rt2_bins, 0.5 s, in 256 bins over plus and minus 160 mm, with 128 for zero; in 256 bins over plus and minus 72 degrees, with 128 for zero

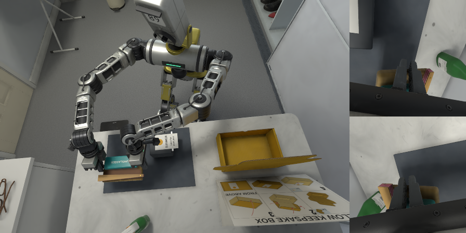R 657 -199 134, 40 7 -91, -86 -30 -40, 7. L 595 -9 134, 37 18 -91, 87 27 41, 6. Base. Camera 644 212 910, -36 -18 -91, -26 96 -8

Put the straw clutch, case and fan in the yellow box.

0 65 171 149 129 128 112 236 88 177 148 128 128 112 236 128 128 128
